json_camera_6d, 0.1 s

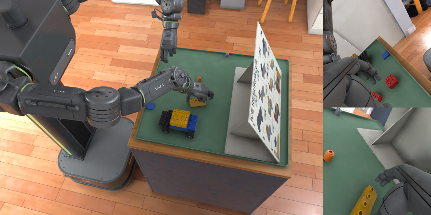R 150 -38 1082, 9 52 85, 99 -14 -2, 76, tips 12 -5 104, 20 84 105, 5 83 105, -9 34 55, -18 32 50. L 22 -220 1116, 10 52 85, 24 -84 49, 44, tips 13 -11 104, 20 -67 105, 5 -68 105, -8 -34 55, -18 -33 50. Base. Camera 958, -10 -52 -85
{"right": {"position": [0.150, -0.038, 1.082], "rotation": [-0.105, -0.841, 0.531, 0.990, -0.137, -0.022], "gripper": 0.076, "thumb": [0.012, -0.005, 0.104], "index": [0.020, 0.084, 0.105], "middle": [0.005, 0.083, 0.105], "ring": [-0.009, 0.034, 0.055], "little": [-0.018, 0.032, 0.050]}, "left": {"position": [0.022, -0.220, 1.116], "rotation": [-0.966, -0.156, 0.208, 0.240, -0.839, 0.488], "gripper": 0.044, "thumb": [0.013, -0.011, 0.104], "index": [0.020, -0.067, 0.105], "middle": [0.005, -0.068, 0.105], "ring": [-0.008, -0.034, 0.055], "little": [-0.018, -0.033, 0.050]}, "base": [0.000, 0.000, 0.000]}

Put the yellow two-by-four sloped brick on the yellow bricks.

{"right": {"position": [0.149, -0.031, 1.092], "rotation": [-0.097, -0.845, 0.525, 0.991, -0.132, -0.030], "gripper": 0.071, "thumb": [0.013, -0.001, 0.104], "index": [0.020, 0.081, 0.105], "middle": [0.005, 0.080, 0.105], "ring": [-0.009, 0.034, 0.055], "little": [-0.018, 0.032, 0.050]}, "left": {"position": [0.022, -0.220, 1.116], "rotation": [-0.966, -0.156, 0.208, 0.240, -0.839, 0.488], "gripper": 0.043, "thumb": [0.013, -0.011, 0.104], "index": [0.020, -0.067, 0.105], "middle": [0.005, -0.068, 0.105], "ring": [-0.008, -0.034, 0.055], "little": [-0.018, -0.033, 0.051]}, "base": [0.000, 0.000, 0.000]}
